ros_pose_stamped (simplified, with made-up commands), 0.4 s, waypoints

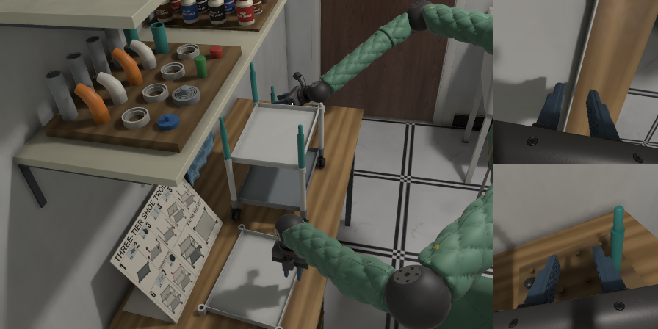R 948 -391 165, 89 -18 -41, -20 -98 0, 43. L 698 393 67, 0 0 -100, -100 6 0, 30. Base. Camera 446 1259 1298, 29 -70 -65, -95 -30 -10
right_pose: {position: {x: 0.9477, y: -0.3910, z: 0.1653}, orientation: {x: 0.836, y: -0.083, z: 0.540, w: 0.053}}
right_gripper: {position: 0.0427}
left_pose: {position: {x: 0.6983, y: 0.3935, z: 0.0665}, orientation: {x: 0.685, y: -0.728, z: 0.000, w: 0.001}}
left_gripper: {position: 0.0295}
base: {forward: 0.0000, left: 0.0000, turn_left: 0.000}

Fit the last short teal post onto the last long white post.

right_pose: {position: {x: 0.9564, y: -0.4543, z: 0.0885}, orientation: {x: 0.824, y: -0.164, z: 0.531, w: 0.106}}
left_pose: {position: {x: 0.6980, y: 0.3934, z: 0.0667}, orientation: {x: 0.685, y: -0.728, z: 0.001, w: 0.001}}
